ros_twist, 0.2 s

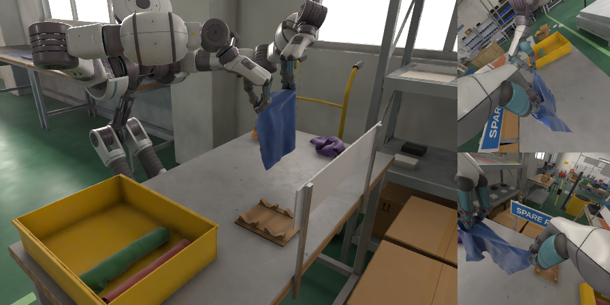R 833 -111 1161, -2 28 -96, 100 6 -1, 0, tips 22 48 154, 32 62 155, 6 60 153. L 831 74 1196, 0 0 -100, -15 99 0, 0, tips 22 -46 154, 33 -64 155, 5 -58 153. Base. Camera 1386 -961 1465, -56 71 -42, 78 62 1

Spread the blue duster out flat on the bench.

right_twist: {linear: {x: -0.003, y: -0.027, z: 0.059}, angular: {x: -0.22, y: -0.05, z: 0.02}}
right_gripper: {position: 0.000}
right_thumb: {thumb_x: 0.000, thumb_y: 0.000, thumb_z: 0.000}
right_index: {index_x: 0.000, index_y: 0.000, index_z: 0.000}
right_middle: {middle_x: 0.000, middle_y: 0.000, middle_z: 0.000}
left_twist: {linear: {x: -0.007, y: -0.018, z: -0.003}, angular: {x: 0.00, y: 0.00, z: 0.00}}
left_gripper: {position: 0.000}
left_thumb: {thumb_x: 0.000, thumb_y: 0.000, thumb_z: 0.000}
left_index: {index_x: 0.000, index_y: 0.000, index_z: 0.000}
left_middle: {middle_x: 0.000, middle_y: 0.000, middle_z: 0.000}
cmd_vel: {linear: {x: 0.000, y: 0.000}, angular: {z: 0.00}}
